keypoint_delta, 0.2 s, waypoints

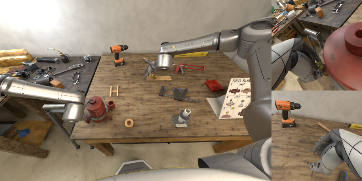R 81 486 593, -41 91 10, 23 0 97, 31, tips 15 27 134, 25 74 136, 7 74 135, -11 43 71. L -341 605 290, 12 99 10, 91 -7 -40, 17, tips 16 -33 134, 25 -69 136, 6 -64 134, -11 -45 61. Base. Camera 690, 0 76 65, 100 0 0

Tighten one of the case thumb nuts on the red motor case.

R500501501501499504499499495t500499500i500500500m500500500r500500500 L500499503483501502515498499t503462483i497520493m500511495r500500500 B500500500
